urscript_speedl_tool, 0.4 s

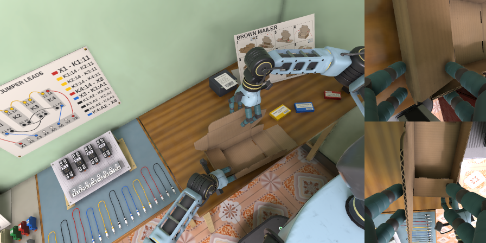R 108 620 471, -19 98 -9, 45 0 -89, 48, tips 19 -32 131, 19 32 131, -19 32 131, -19 -32 131. L 23 832 326, 38 82 42, 84 -49 21, 46, tips 19 31 131, 19 -31 132, -19 -31 131, -19 31 132. Base. Camera 888, -14 79 60, 98 18 0

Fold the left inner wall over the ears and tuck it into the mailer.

speedl(in_tool([0.002, 0.003, 0.000, 0.00, 0.00, 0.00]), a=5) # right
rq_move(145) # right
set_thumb([0.000, 0.000, 0.000]) # right
set_index([0.000, 0.000, 0.000]) # right
set_middle([0.000, 0.000, 0.000]) # right
set_ring([0.000, 0.000, 0.000]) # right
speedl(in_tool([-0.010, -0.003, 0.023, 0.37, -0.26, -0.14]), a=5) # left
rq_move(152) # left
set_thumb([0.000, 0.000, 0.000]) # left
set_index([0.000, -0.002, -0.003]) # left
set_middle([0.000, 0.000, 0.000]) # left
set_ring([0.000, 0.001, -0.003]) # left
set_base([0.000, 0.000, 0.000])
